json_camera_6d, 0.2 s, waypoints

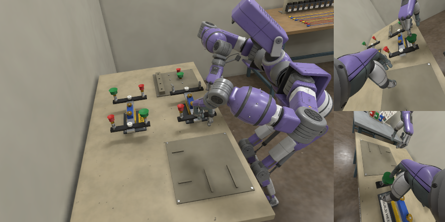R 242 -86 1170, 9 80 60, -53 55 -65, 39, tips 15 9 124, 14 84 125, 7 44 74, -10 41 66. L 157 35 975, 9 80 60, 50 48 -72, 42, tips 15 -18 124, 24 -75 126, 6 -75 125, -10 -40 66. Base. Camera 825, -9 -79 -60
{"right": {"position": [0.242, -0.086, 1.170], "rotation": [0.842, 0.260, -0.473, -0.532, 0.548, -0.646], "gripper": 0.039, "thumb": [0.015, 0.009, 0.124], "index": [0.014, 0.084, 0.125], "middle": [0.007, 0.044, 0.074], "ring": [-0.010, 0.041, 0.066]}, "left": {"position": [0.157, 0.035, 0.975], "rotation": [0.864, -0.362, 0.350, 0.495, 0.485, -0.721], "gripper": 0.042, "thumb": [0.015, -0.018, 0.124], "index": [0.024, -0.075, 0.126], "middle": [0.006, -0.075, 0.125], "ring": [-0.010, -0.040, 0.066]}, "base": [0.000, 0.000, 0.000]}

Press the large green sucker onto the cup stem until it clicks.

{"right": {"position": [0.244, -0.082, 1.175], "rotation": [0.842, 0.259, -0.473, -0.531, 0.551, -0.644], "gripper": 0.039, "thumb": [0.015, 0.010, 0.124], "index": [0.014, 0.084, 0.125], "middle": [0.007, 0.044, 0.073], "ring": [-0.010, 0.040, 0.065]}, "left": {"position": [0.157, 0.035, 0.975], "rotation": [0.864, -0.362, 0.351, 0.495, 0.484, -0.721], "gripper": 0.042, "thumb": [0.015, -0.019, 0.124], "index": [0.024, -0.075, 0.126], "middle": [0.006, -0.075, 0.125], "ring": [-0.010, -0.040, 0.066]}, "base": [0.000, 0.000, 0.000]}
